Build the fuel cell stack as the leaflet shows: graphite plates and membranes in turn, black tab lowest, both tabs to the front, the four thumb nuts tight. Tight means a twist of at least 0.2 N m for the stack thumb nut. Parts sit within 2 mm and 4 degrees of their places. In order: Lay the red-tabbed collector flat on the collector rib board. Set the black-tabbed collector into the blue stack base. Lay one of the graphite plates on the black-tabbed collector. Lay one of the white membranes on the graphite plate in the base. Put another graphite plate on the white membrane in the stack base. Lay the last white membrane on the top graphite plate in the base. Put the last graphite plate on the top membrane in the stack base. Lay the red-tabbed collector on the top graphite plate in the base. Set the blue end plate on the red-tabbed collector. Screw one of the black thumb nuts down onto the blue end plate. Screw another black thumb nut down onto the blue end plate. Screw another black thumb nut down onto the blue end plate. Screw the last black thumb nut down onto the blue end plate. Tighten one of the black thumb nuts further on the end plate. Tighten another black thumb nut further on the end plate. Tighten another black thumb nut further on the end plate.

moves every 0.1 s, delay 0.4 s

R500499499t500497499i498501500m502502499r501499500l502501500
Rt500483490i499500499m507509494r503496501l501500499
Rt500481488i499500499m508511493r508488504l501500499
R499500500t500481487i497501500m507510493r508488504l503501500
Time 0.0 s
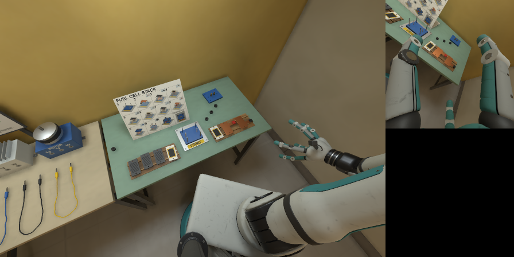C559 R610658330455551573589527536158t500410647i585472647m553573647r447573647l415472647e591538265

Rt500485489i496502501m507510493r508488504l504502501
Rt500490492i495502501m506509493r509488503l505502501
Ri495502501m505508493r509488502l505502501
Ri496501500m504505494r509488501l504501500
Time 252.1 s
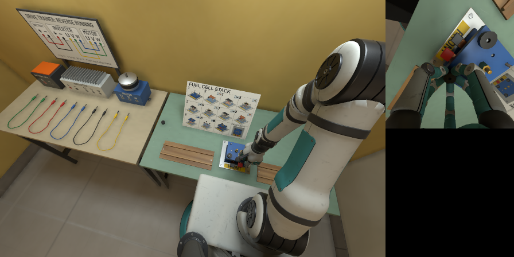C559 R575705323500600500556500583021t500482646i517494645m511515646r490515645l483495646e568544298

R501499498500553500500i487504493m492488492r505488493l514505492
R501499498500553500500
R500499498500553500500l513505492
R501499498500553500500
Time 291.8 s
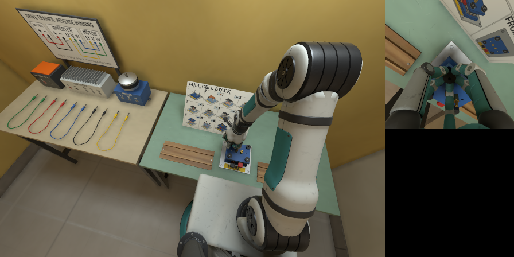C559 R556705347500600500587500451020t500482646i518495645m511514645r489514645l483494645e555549307

R501498499500512500500t500514492l519503489
R501498499500502500500t500512494i486504492m491490493r509488492l516501492
Rt500509495i489503494m493493495r507491494l513500493
Rt500507497i492502496m494495497r506493496l510500496
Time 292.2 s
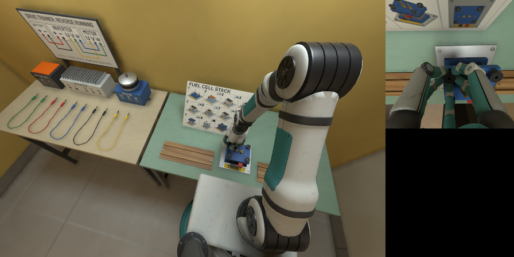C559 R557705347500600500527500404020t500482646i518494645m510514645r489514645l482494645e555549307

Rt500502499i497501499m498498499r502498499l504500499
R500497499500499500500t500500499i500500499m500500499r500500499l500501500
R500496499500498500500t500500499i500500499m500500499r500500499l500500499
R501495499500494500500t500500499i500500499m500500499r500500499l500500499
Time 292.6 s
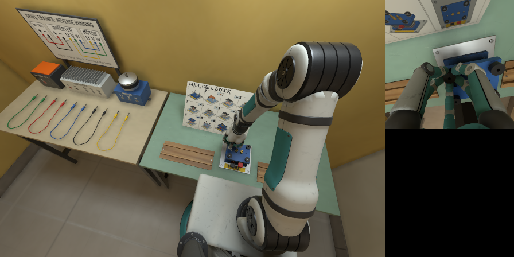C559 R557705347500600500517500401020t500481646i518494645m510514645r489514646l482494646e555549307

R501494498500477500500t500499500i501500500m500500499r500501500l499499499
R501495498500457500500t500497500i502499500m502502500r499502500l497499500
R500497499500448500500t500494500i506498500m504505500r497505500l495498500
R500498499500447500500t500493500i505498501m504506501r497505500
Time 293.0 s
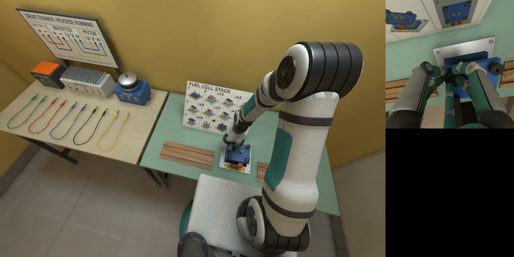C559 R556704347500600500520500402024t500480646i520494645m511515646r488515646l481494646e555548307

R501499499500446500500t500496501l496499501
R501499499500446501500
R501500498500446501500r499504502
R501500499501446500500r499502501
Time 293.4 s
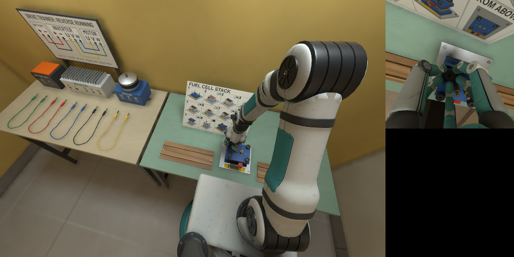C559 R556703347500600500573500431031t500475646i523493645m514518645r486518646l477492646e555547305

R501499499501446500500
R501499499500446500500
R501499499500446500500
R501499499500446500500
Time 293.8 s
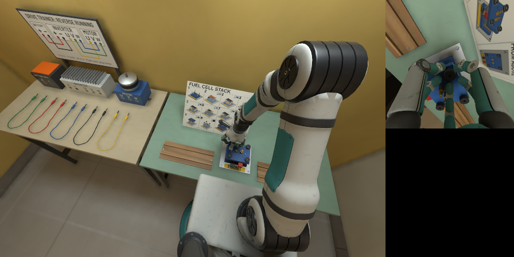C559 R556703347500600500600500505038t500472647i525492646m516521646r484521646l475492647e555547305

R501500498500446500500
R501500498500447500500l497501501
R501499499500447500500l499500500
R500499499500446500500
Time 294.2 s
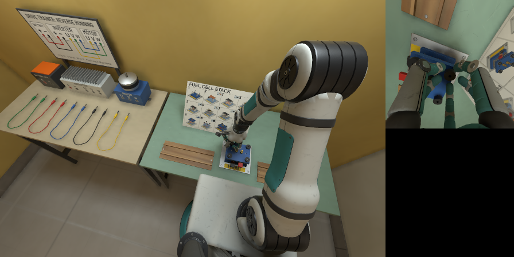C559 R556703348500600500566500575038t500472647i525492646m516521646r484522647l477490646e555547305

R500499499500446500500
R501499499500446500500
R501499499501446500500
R501499499501446500500
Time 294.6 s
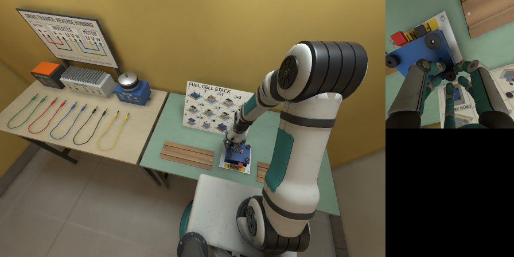C559 R557703347500600500492500600038t500472647i525492646m516521646r484522647l474492647e555547305

R500499499500446500500
R500499499500446500500
R501499499500447500500
R501499498500447500500
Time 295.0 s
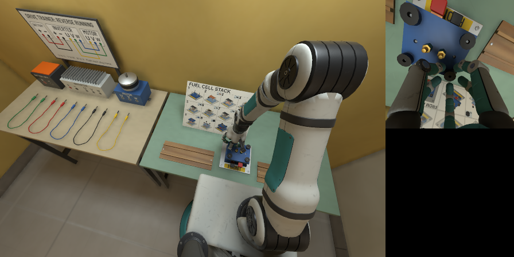C559 R556703347500600500429500571038t500472647i525492646m516521646r484522647l474492647e555547305

R501499499500446500500
R501500498500446500500i503497501
R501502499501446500500i502499501
R501504499501450500500
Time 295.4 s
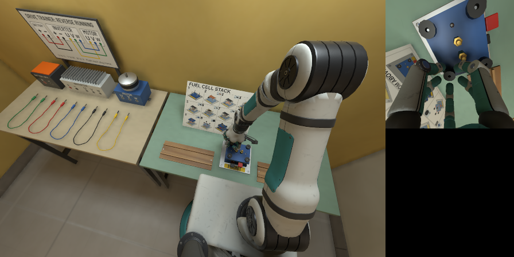C559 R556703348500600500401500489038t500472647i524494646m516521646r484522647l474492647e555547305

R501503499500468500500
hold
hold
hold
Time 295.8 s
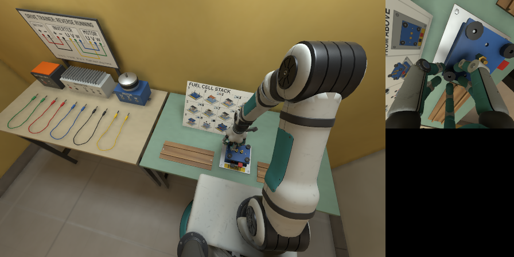C559 R556703348500600500438500421038t500472647i526492647m516521646r484522647l474492647e555547306

R500500498t500504500i496501500m499498501r502497500l503501500
R500501498500501500500t500505500i495502500m498497501r503496500l505501500
Rt500506500i494502500r503496500
R501499499500501500500t500506500i494502500m497496500r503496500l505502500
R501499499500503500500t500501499i498500499m499498499r501499499l501501499
